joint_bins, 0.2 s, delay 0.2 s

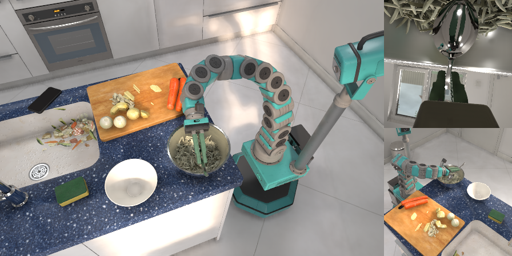R joints -6 3 12 18 44 28 100, 535 194 975, 19 92 -34, -98 19 -3, 8. Torso joints 210. Camera 711 583 1695, -21 -57 -79, -94 35 0

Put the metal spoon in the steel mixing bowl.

128 128 128 128 128 128 128 23 128
